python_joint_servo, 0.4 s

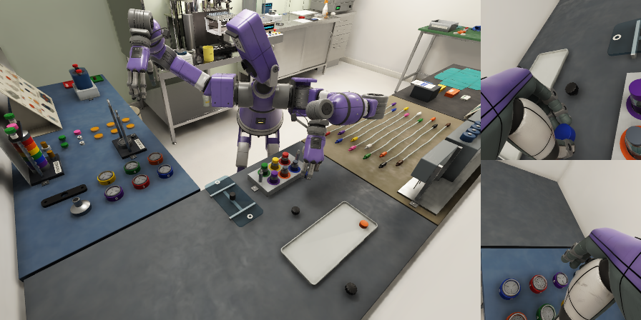R joints 54 118 23 90 -64 90 -169, 402 -418 307, 0 0 -100, 100 0 0, 96, tips 15 -12 123, 21 106 124, 4 106 125, -13 107 122. L joints 145 53 -89 116 75 -79 59, 548 154 84, 1 0 -100, -99 11 -1, 17, tips 15 -30 124, 24 -62 125, 6 -63 125, -10 -42 56. Torso joints 252. Base. Camera 1198 -40 672, -77 -4 -64, -7 100 1
right.servo_j([0.940, 2.062, 0.402, 1.579, -1.112, 1.576, -2.949])
right.gripper.move(0.096)
right.move_thumb(0.015, -0.012, 0.123)
right.move_index(0.021, 0.106, 0.124)
right.move_middle(0.004, 0.106, 0.125)
right.move_ring(-0.013, 0.107, 0.122)
left.servo_j([2.533, 0.927, -1.558, 2.032, 1.301, -1.373, 1.037])
left.gripper.move(0.017)
left.move_thumb(0.015, -0.030, 0.124)
left.move_index(0.024, -0.062, 0.125)
left.move_middle(0.006, -0.063, 0.125)
left.move_ring(-0.010, -0.042, 0.056)
torso.move(0.252)
base.move(0.000, 0.000, 0.000)

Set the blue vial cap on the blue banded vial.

right.servo_j([0.939, 2.061, 0.401, 1.581, -1.113, 1.574, -2.948])
left.servo_j([2.577, 0.960, -1.488, 2.283, 1.369, -1.498, 1.234])
left.gripper.move(0.002)
left.move_thumb(0.016, -0.042, 0.121)
left.move_index(0.023, -0.057, 0.123)
left.move_middle(0.006, -0.057, 0.122)
left.move_ring(-0.010, -0.043, 0.056)
